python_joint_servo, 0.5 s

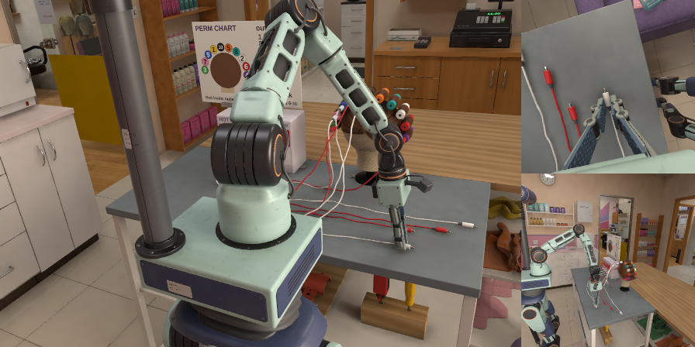R joints -12 56 -39 116 62 25 19, 421 -196 22, 0 -17 -99, -100 0 1, 12. Torso joints 427. Base. Camera -581 -360 702, 79 44 -43, 45 -89 -8
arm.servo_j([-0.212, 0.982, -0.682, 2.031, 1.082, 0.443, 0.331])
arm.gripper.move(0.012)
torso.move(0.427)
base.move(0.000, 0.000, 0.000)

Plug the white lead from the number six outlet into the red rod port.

arm.servo_j([-0.258, 0.910, -0.741, 2.053, 1.019, 0.481, 0.249])
arm.gripper.move(0.007)
